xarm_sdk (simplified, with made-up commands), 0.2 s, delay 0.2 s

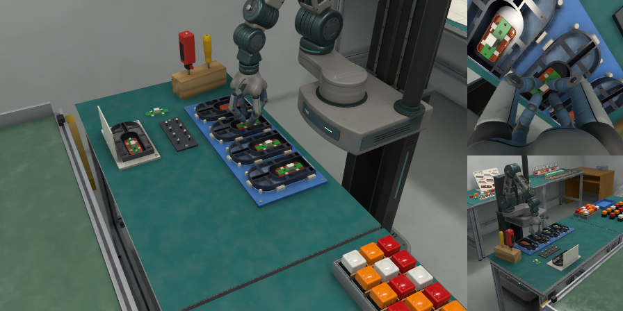R 316 -129 855, 0 0 -100, -3 -100 0, 25, tips 0 -22 157, 21 0 157, 0 22 157, -21 0 157. Base. Camera 936 941 1675, -37 -69 -62, -88 47 -1
arm.set_servo_cartesian([315.9, -129.3, 855.3, -179.9, 0.0, -1.4])
arm.set_gripper_position(134)
arm.move_thumb(0.0, -22.2, 157.5)
arm.move_index(20.5, 0.0, 157.0)
arm.move_middle(0.0, 22.0, 157.4)
arm.move_ring(-21.1, 0.0, 157.3)
base.move(0.0, 0.0, 0.0)

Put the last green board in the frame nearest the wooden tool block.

arm.set_servo_cartesian([354.3, -169.2, 864.1, -179.8, -0.1, -2.6])
arm.set_gripper_position(144)
arm.move_thumb(0.0, -23.6, 157.6)
arm.move_index(22.4, 0.0, 157.6)
arm.move_middle(0.0, 22.7, 157.5)
arm.move_ring(-22.6, 0.0, 157.3)
base.move(-0.2, 0.0, 0.0)
